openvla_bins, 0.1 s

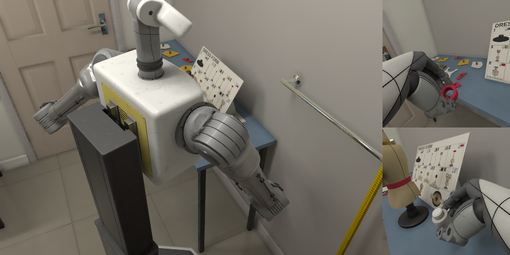R 100 16 1556, -53 20 82, 53 -67 51, 29, tips 15 28 134, 26 73 135, 7 73 135, -12 47 60. L -327 -241 1723, 47 51 72, -13 85 -51, 28, tips 15 -30 134, 25 -74 135, 7 -74 135, -11 -46 60. Base. Camera 1916, -1 -77 -64

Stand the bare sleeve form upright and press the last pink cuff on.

128 127 128 130 125 142 33 128 128 128 128 128 128 128 128 128 128 128 128 128 128 128 128 128 128 32 128 128 128 128 128 128 128 128 128 128 128 128 128 128 128
